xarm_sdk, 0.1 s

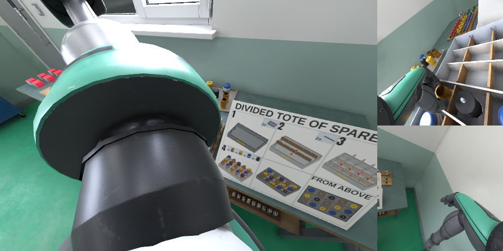R 418 -310 527, 0 0 -100, 100 0 0, 96, tips 15 -12 123, 21 106 124, 4 106 125, -13 107 122, -28 104 102. L 126 581 57, 17 0 -99, -99 0 -17, 26, tips 15 -18 125, 15 -75 126, 6 -43 71, -10 -40 63, -22 -40 55. Base. Head 71 48. Camera 62 74 532, 15 63 -76, 94 -33 -8
right.set_servo_cartesian([417.5, -310.1, 526.7, 179.7, 0.2, 90.1])
right.set_gripper_position(850)
right.move_thumb(15.0, -12.0, 123.1)
right.move_index(21.1, 105.6, 124.2)
right.move_middle(4.0, 106.3, 125.3)
right.move_ring(-12.5, 106.7, 121.6)
right.move_little(-28.1, 104.4, 102.2)
left.set_servo_cartesian([126.5, 581.2, 56.5, -170.1, 0.0, -90.1])
left.set_gripper_position(226)
left.move_thumb(15.2, -18.4, 124.6)
left.move_index(15.0, -74.9, 125.7)
left.move_middle(6.0, -42.9, 71.4)
left.move_ring(-10.3, -40.4, 62.8)
left.move_little(-22.1, -40.2, 55.1)
base.move(0.0, 0.0, 0.0)
head.move(70.7, 48.4)

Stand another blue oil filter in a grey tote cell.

right.set_servo_cartesian([417.6, -310.1, 526.8, 179.7, 0.2, 90.1])
right.move_thumb(14.9, -12.0, 123.1)
left.set_servo_cartesian([126.4, 582.2, 80.6, -170.1, 0.0, -90.1])
left.set_gripper_position(227)
left.move_thumb(14.9, -18.4, 124.7)
left.move_index(15.1, -75.1, 125.4)
left.move_middle(5.8, -43.6, 73.3)
left.move_ring(-10.3, -40.5, 64.7)
left.move_little(-21.2, -39.3, 58.4)
